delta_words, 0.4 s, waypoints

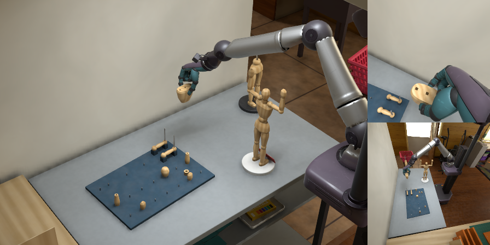R 10 1242 1827, -26 94 -22, -65 -1 76, 20, tips 15 22 124, 15 68 125, 7 45 63, -10 43 56, -22 42 51. Base. Camera 1517, 0 61 79, 100 0 0

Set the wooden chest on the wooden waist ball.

R right 114 up 65 away 102 cw 1 close 15t502521495i503480494m500500500r500500500l501499500 B500500500
